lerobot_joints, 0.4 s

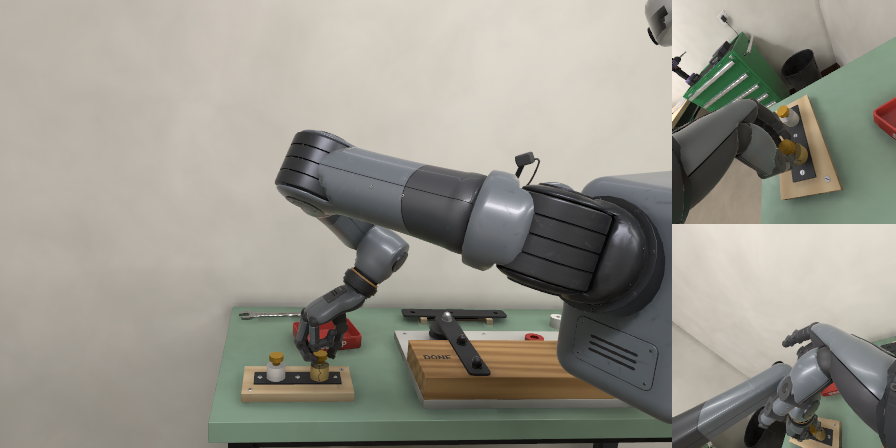R joints 23 27 -48 138 -14 -61 129, 482 67 357, 37 92 -16, 93 -37 0, 71, tips 17 -13 122, 29 105 124, 6 44 75, -13 40 67. L joints 90 50 -104 88 -107 87 -44, 555 202 73, 1 0 -100, -23 -97 0, 21, tips 17 -28 123, 25 -67 125, 6 -65 125, -13 -40 67. Torso joints 700. Base. Camera -294 729 571, 82 -52 -25, -53 -85 5
{"right_j1.pos": 23.3, "right_j2.pos": 27.3, "right_j3.pos": -47.7, "right_j4.pos": 138.1, "right_j5.pos": -13.5, "right_j6.pos": -61.5, "right_j7.pos": 129.3, "right_grip.pos": 74, "right_thumb_x.pos": 16.8, "right_thumb_y.pos": -13.0, "right_thumb_z.pos": 121.8, "right_index_x.pos": 29.0, "right_index_y.pos": 104.9, "right_index_z.pos": 123.5, "right_middle_x.pos": 5.6, "right_middle_y.pos": 43.8, "right_middle_z.pos": 74.9, "right_ring_x.pos": -13.1, "right_ring_y.pos": 40.2, "right_ring_z.pos": 66.8, "left_j1.pos": 90.3, "left_j2.pos": 50.0, "left_j3.pos": -104.2, "left_j4.pos": 87.7, "left_j5.pos": -106.8, "left_j6.pos": 87.0, "left_j7.pos": -44.2, "left_grip.pos": 22, "left_thumb_x.pos": 17.1, "left_thumb_y.pos": -28.5, "left_thumb_z.pos": 123.4, "left_index_x.pos": 25.3, "left_index_y.pos": -66.6, "left_index_z.pos": 124.8, "left_middle_x.pos": 5.6, "left_middle_y.pos": -65.2, "left_middle_z.pos": 124.6, "left_ring_x.pos": -13.1, "left_ring_y.pos": -39.8, "left_ring_z.pos": 66.9, "t1.pos": 700.2, "forward.pos": 0.0, "left.pos": 0.0, "turn_left.pos": 0.0}

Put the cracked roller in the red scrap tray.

{"right_j1.pos": 23.4, "right_j2.pos": 27.2, "right_j3.pos": -47.8, "right_j4.pos": 138.1, "right_j5.pos": -13.6, "right_j6.pos": -61.6, "right_j7.pos": 129.3, "right_grip.pos": 74, "right_thumb_x.pos": 16.8, "right_thumb_y.pos": -12.7, "right_thumb_z.pos": 121.9, "right_index_x.pos": 29.1, "right_index_y.pos": 105.0, "right_index_z.pos": 123.5, "right_middle_x.pos": 5.6, "right_middle_y.pos": 43.4, "right_middle_z.pos": 75.1, "right_ring_x.pos": -12.9, "right_ring_y.pos": 40.2, "right_ring_z.pos": 66.7, "left_j1.pos": 87.4, "left_j2.pos": 45.8, "left_j3.pos": -101.4, "left_j4.pos": 77.2, "left_j5.pos": -98.4, "left_j6.pos": 94.5, "left_j7.pos": -32.7, "left_grip.pos": 0, "left_thumb_x.pos": 20.4, "left_thumb_y.pos": -59.5, "left_thumb_z.pos": 109.5, "left_index_x.pos": 23.9, "left_index_y.pos": -49.1, "left_index_z.pos": 118.7, "left_middle_x.pos": 5.6, "left_middle_y.pos": -48.7, "left_middle_z.pos": 117.0, "left_ring_x.pos": -13.1, "left_ring_y.pos": -40.3, "left_ring_z.pos": 64.4, "t1.pos": 700.2, "forward.pos": 0.0, "left.pos": 0.0, "turn_left.pos": 0.0}
